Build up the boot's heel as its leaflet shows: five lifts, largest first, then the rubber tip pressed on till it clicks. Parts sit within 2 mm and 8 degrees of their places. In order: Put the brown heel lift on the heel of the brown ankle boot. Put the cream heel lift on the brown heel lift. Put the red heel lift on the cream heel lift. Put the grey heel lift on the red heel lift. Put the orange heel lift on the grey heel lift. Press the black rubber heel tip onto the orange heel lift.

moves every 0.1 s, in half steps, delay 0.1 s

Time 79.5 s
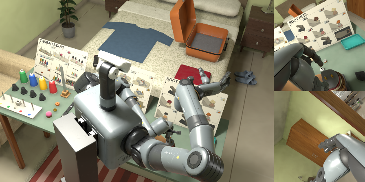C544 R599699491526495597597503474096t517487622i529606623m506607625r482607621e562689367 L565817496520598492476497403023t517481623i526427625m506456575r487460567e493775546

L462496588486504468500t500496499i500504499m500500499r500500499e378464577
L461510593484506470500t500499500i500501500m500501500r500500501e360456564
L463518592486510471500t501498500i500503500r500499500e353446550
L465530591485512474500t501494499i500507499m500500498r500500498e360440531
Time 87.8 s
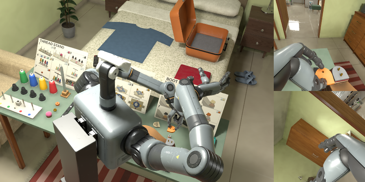C544 R599699491526495596597503474096t517487622i529606623m506607625r482607621e562689368 L574816511470576442406488533012t515473623i525435625m506455564r486457557e484757563

L506500494503502498500t502494499i500505499
Lm500500501r500500501
hold
L498504497
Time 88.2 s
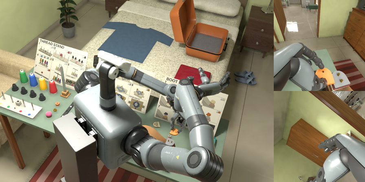C544 R599699492526495597597503474096t517487622i529606623m506607625r482607621e562689367 L577816507469578446407488536011t516473624i525434625m506455564r486457556e487756562

L489506481498496501500
L477508462496492505500
L471510452494492506500
L471512452496492505500
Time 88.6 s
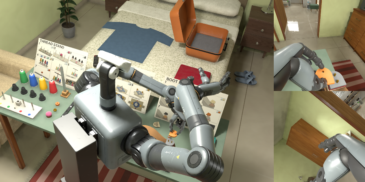C544 R599699492526495597597503475096t517487622i529606623m506607625r482607621e562689368 L575817503470577444406487533011t516473624i525434625m506455565r486457558e485756562

L481516467498494504500m500500501r500501501
L493518486
L499518496498500501500
L500516500
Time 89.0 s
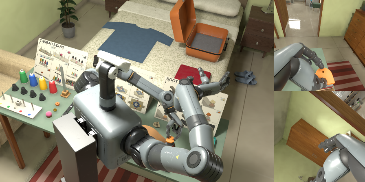C544 R598699491526495597597503475096t517487622i529606623m506607625r482607621e562689368 L570820496470575441406485529011t516473624i525434625m506455566r487458559e484758562

hold
hold
hold
hold
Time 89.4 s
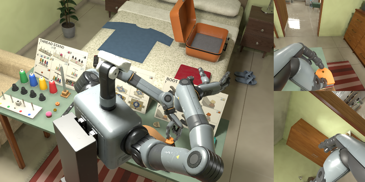C544 R599699492526495597597503474096t517487622i529606623m506607625r482607621e562689368 L570821496470575441406485530011t516473624i525434625m506455566r487458559e484758562

L500508500
L500512500
L500514500
L500512500
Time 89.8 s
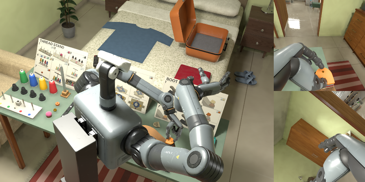C544 R599699492526495597597503474096t517487622i529606623m506607625r482607621e562689368 L570822496470575441406485530011t516473624i525434625m506455566r487458559e484759562

hold
Li499506498
Lt501492498i499507498m500500499r500499499
Lt501491498i499509498
Li499509497m500500498
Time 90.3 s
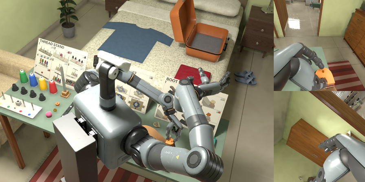C544 R599699491526495597597503474096t517487622i529606623m506607625r482607621e562689368 L570823496470575441406485529012t516473624i525434625m506455565r487458558e484759561

Lt501494498i499506498m500500501r500501501
Lt501499499i500500499m500500506r500502506
Lt501503500i501496500m500499507r500502508
Lt501504500m500500506
Li500495501m500501505r500500504
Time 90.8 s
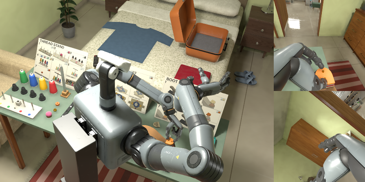C544 R599699491526495597597503474096t517487622i529606623m506607625r482607621e562689368 L570823496470575441406485530012t517474623i525434624m506455570r487459563e484759561

hold
L500500500i500497500
L500496500
L500496500i500501500
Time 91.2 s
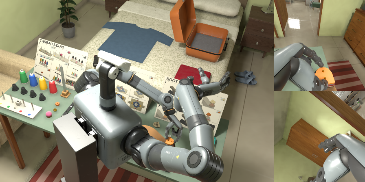C544 R599699492526495597597503474096t517487622i529606623m506607625r482607621e562689368 L570823496470575441406485530018t517477623i526429625m506456575r487459567e484759562

hold
hold
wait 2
Rm500493500r500499500
Rm500467495r502480501
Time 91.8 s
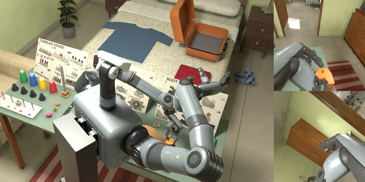C544 R599699492526495597597503474096t517487622i529606623m506607625r482607621e562689368 L570823496470575441406485530018t517477623i526430625m506456575r487459567e484759562

Rm500445474r504449488
Ri500499500m500449458r505438458
Rm500472461r503458448
Rr501485461
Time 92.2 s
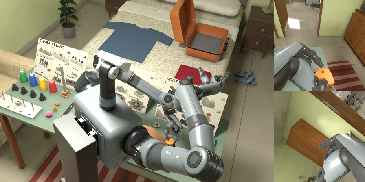C544 R599699492526495597597503474075t517487622i529605624m506553600r486555607e562689368 L570823496470575441406485530018t517477623i526430625m506456575r487459567e484759562

Rm500497492
Rm500499495r500500495
L500498500
L496478501
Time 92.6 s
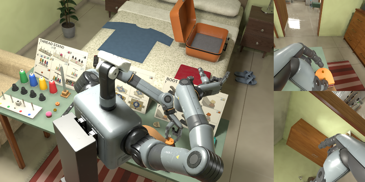C544 R599699492526495597597503474071t517487622i529605624m506543577r487540568e562689368 L570823496470575441406485530018t517477623i526430625m506456575r487459567e484759562

L485458503497500502500
L455452504489500505500
L426454508481502508500
L416450522478502510500
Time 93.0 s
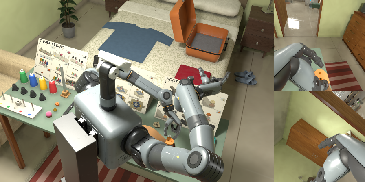C544 R599699491526495597597503474071t517487622i529605624m506544575r487540567e562689367 L566815496469572438406485530018t517477623i526430625m506456575r487459567e480755565

L426444537477502513500e423486518
L469442554481504511500e459484511
L516448564487506506500
L561472548497506502500
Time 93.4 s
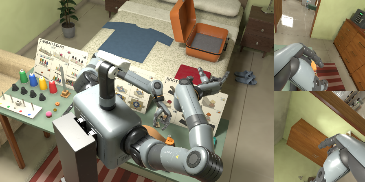C544 R598699492525495597597502475071t517487622i529605624m506544575r487540567e562689368 L552801505463559429408483534018t517477623i526430625m506456575r487459567e466751569

R506504498 L587502519506506498500
L579534478513504494500
L559552448514502493500
R496502501 L534552443513500494500
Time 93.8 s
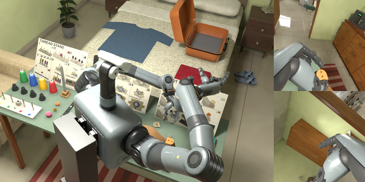C544 R599699491526495597597503474071t517487622i529605624m506544575r487540567e562689367 L568803507461563433409483537018t517477623i526430625m506456575r487459567e482754564

L516542456508500494500
L506526477
R499502503
L500504500502500499500
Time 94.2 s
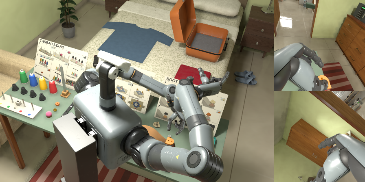C544 R598699491526495597597503474071t517487622i529605624m506544575r487540567e562689368 L572810499463567436408484537018t517477623i526430625m506456575r487459567e486756562

hold
hold
R500506500502498503500
R501518502506496516500 L500502500
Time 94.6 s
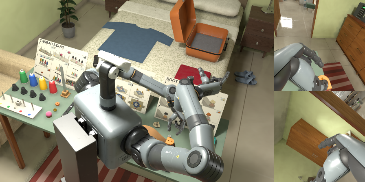C544 R599699492526495597597503474071t517487622i529605624m506544575r487540567e562689368 L572810499463568437408484537018t517477623i526430625m506456575r487459567e486756562

R501536502511492531500
R502552503518488548500e514528486
R499564506526486567500e516534484
R487570509534482583500e522546483
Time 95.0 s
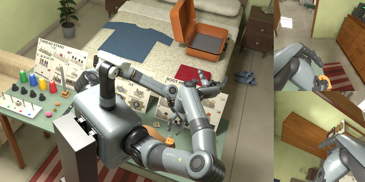C544 R599707492521491597593533483071t517487622i529605624m506544575r487540567e565695365 L572810499463568437408484537018t517477623i526430625m506456575r487459567e486756562

R473572513544480598500
R462564518551480613500
R455552523558482627500e529576483
R453530524566484641500e528584488
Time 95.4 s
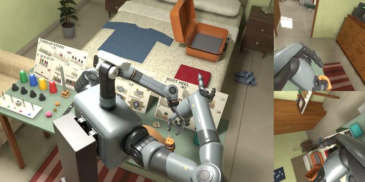C544 R594719494520475595553584511071t517487622i529605624m506544575r487540567e570705362 L572810499463568437408484537018t517477623i526430625m506456575r487459567e486756562

R456508524573486653500e528594491
R470488520577488662500e524602496
R492476513580490670500e520608501
R521474506579494676500e516616513
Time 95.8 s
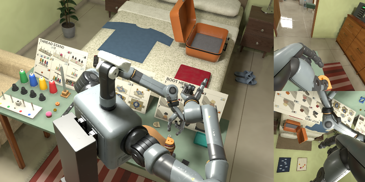C544 R586721498549465580452566558071t517487622i529605624m506544575r487540567e576725360 L572810499463568437408484537018t517477623i526430625m506456575r487459567e486756562

R550486500577498677500e512626521
R574508499576500675500e504624528
R588540499572504673500e497612536
R589578501567510669500e489602538
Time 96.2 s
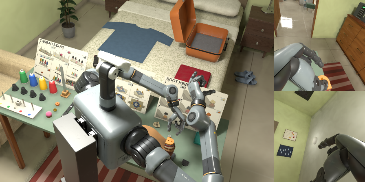C544 R597719498570507571445441560071t517487622i529605624m506544575r487540567e578749363 L572810499463568437408484537018t517477623i526430625m506456575r487459567e486756562

R578612508557516661500e487592542
R554640517547518649500e484580544
R527656523536520637500e481572544
R501658526526520622500e481562544
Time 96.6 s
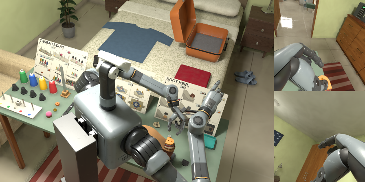C544 R612743500542546578550416523071t517487622i529605624m506544575r487540567e574771372 L572810499463568437408484537018t517477623i526430625m506456575r487459567e486756562

R476650528516520607500e483552540
R459634525508518591500e485542539
R451612521502514575500e486532533
R453586517500510558500e492522527
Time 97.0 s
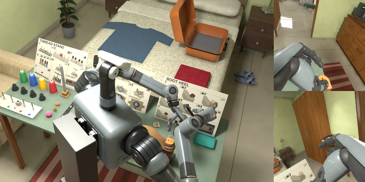C544 R608775506510555583598479502071t517487622i529605624m506544575r487540567e569783380 L572810499463568437408484537018t517477623i526430625m506456575r487459567e486756562

R463560513498508540500e496514522
R478536507496504522500
R491516501
R499504498498500501500
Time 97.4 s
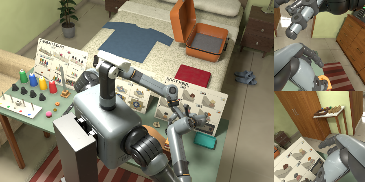C544 R599789509497557582599511496071t517487622i529605624m506544575r487540567e567787385 L572810499463568437408484537018t517477623i526430625m506456575r487459567e486756562

R500500500500500500500
R500500500
R502500499t500502501i499494502 L497502499
R507482496500494500500t500507502i499487502 L485508496497500502500
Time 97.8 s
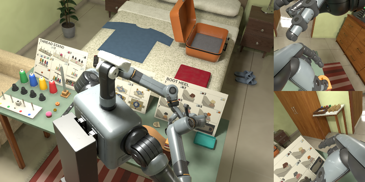C544 R599789508497557582599512496071t517487622i529605624m506544575r487540567e567788385 L572810499463568437408484537018t517477623i526430625m506456575r487459567e486756562

R512462492500488500500t500511502i499484501 L466516489492500506500
R518440483497480499500t500511501 L443512483489502505500
R522428476496472501500t500512500i499491499e549426462 L426500480489502505500
R524436467496466501500t500510500i499489500 L420480481492502506500
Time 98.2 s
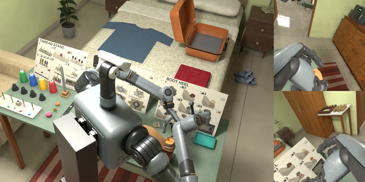C544 R602779506487558580599512507050t517499624i527588625m506544575r487540567e571782382 L563811496460563433409483538018t517477623i526430625m506456575r487459567e481758563

R525454462497464499500t500511500i499488500 L422460485495504503500
R524482457498464501500t500511500i499488500 L439436495497504502500
R522508454498464501500t500509500i499490500 L458422506498504501500
R522538454498464501500t500508500i500495500 L484418520
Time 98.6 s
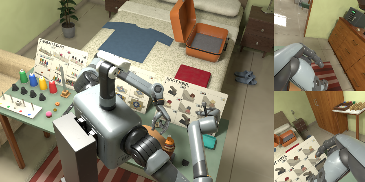C544 R606772497466560573594513533030t517512624i526574625m506544575r487540567e576765370 L548801494458560432410483540018t517477623i526430625m506456575r487459567e468753568

R521562455498466501500t500508500i500496500 L507422529498504501500
R521580459498468501500t500508500 L517436529
R517592464497470499500t500504499i499492498m500500499r500500499 L518456524
R513600472496474498500t500501500i500499500 L514476514
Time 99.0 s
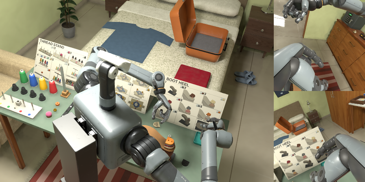C544 R610785488449560561582514555018t517522624i525568625m506544575r487540567e575754362 L548785499457560433411483542018t517477623i526430625m506456575r487459567e465744571

R510602479496476498500t500502500i500502501
R506602484496478498500i500504501
R507602488496480498500
R506606491496482498500
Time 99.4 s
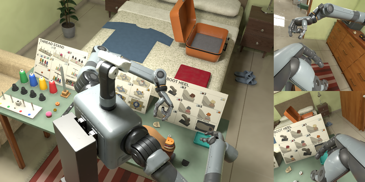C544 R611810482439562549570514570016t517524624i525568625m506544574r487540566e575765367 L549783500456560433411483542018t517477623i526430625m506456575r487459567e466743571

R507604496498484497500
R506604498498486497500
R504604499497486495500m500500501
R503606501497486495500
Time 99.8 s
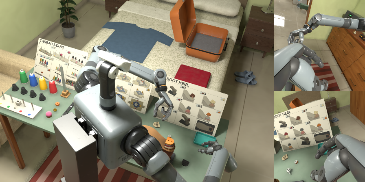C544 R612832481434564541562514577016t517524624i525569625m506544575r487540566e574776377 L550783500456560433411483542018t517477623i526430625m506456575r487459567e466743571

R503604505497488495500
R504602507495488496500
R504598507495488496500
R504582507498492497500
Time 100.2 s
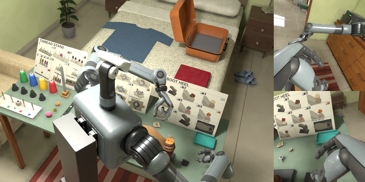C544 R612854482432565533554515583015t517524624i525569625m506544575r487540566e574784391 L549783500456560433411483542018t517477623i526430625m506456575r487459567e466743571

R503564505498494497500
R501536502
hold
R502504499
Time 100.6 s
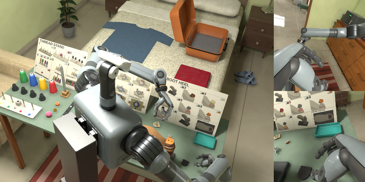C544 R613862483432566530552515584015t517524624i525569625m506544575r487540566e574786398 L550783500456560433411483542018t517477623i526430625m506456575r487459567e466743571

hold
hold
hold
hold
